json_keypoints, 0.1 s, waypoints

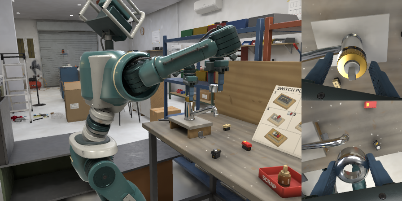R 445 -212 1080, 0 -1 -100, -10 -99 1, 54. L 484 21 996, 0 0 -100, 40 91 0, 66. Base. Camera -336 -986 1232, 49 85 -19, 87 -50 -3
{"right": {"points": [445.2, -211.4, 1200.0, 448.8, -175.6, 1079.7, 441.3, -249.0, 1080.3]}, "left": {"points": [484.7, 21.2, 1115.5, 501.7, 60.5, 995.4, 466.9, -18.3, 995.6]}, "base": [0.0, 0.0, 0.000]}

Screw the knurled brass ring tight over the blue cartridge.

{"right": {"points": [444.9, -210.6, 1199.5, 448.0, -179.7, 1079.2, 441.5, -243.5, 1079.7]}, "left": {"points": [485.2, 21.7, 1115.5, 502.3, 60.8, 995.4, 467.2, -17.8, 995.6]}, "base": [0.3, -0.1, 0.000]}
